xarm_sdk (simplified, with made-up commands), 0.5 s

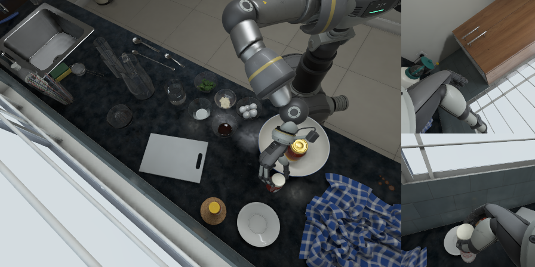R 653 -469 223, 70 15 -70, 21 -98 0, 33, tips 13 15 105, 20 60 105, 5 61 105, -9 35 47, -18 35 43. L 523 -148 526, 39 -90 17, -92 -39 1, 81, tips 13 10 103, 18 -89 104, 3 -90 105, -11 -90 102, -24 -88 86. Camera 743 -630 877, -40 -5 -92, 16 98 -13
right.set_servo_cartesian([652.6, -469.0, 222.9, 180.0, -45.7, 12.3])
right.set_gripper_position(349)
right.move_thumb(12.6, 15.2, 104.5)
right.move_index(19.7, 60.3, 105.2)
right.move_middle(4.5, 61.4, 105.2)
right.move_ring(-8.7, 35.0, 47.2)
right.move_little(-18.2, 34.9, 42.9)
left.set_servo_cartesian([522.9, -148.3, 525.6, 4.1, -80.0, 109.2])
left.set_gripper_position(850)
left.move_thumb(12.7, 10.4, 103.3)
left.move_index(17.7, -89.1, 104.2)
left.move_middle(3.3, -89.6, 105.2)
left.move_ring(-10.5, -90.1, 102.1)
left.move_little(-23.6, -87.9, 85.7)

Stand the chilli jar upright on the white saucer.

right.set_servo_cartesian([743.6, -522.8, 181.9, 179.8, -46.0, 3.9])
right.set_gripper_position(193)
right.move_thumb(13.8, 31.3, 100.7)
right.move_index(18.9, 52.4, 103.5)
right.move_middle(4.5, 52.3, 102.4)
right.move_ring(-8.9, 35.2, 47.0)
right.move_little(-17.9, 34.9, 42.8)
left.set_servo_cartesian([522.5, -148.2, 525.9, 3.9, -80.0, 109.3])
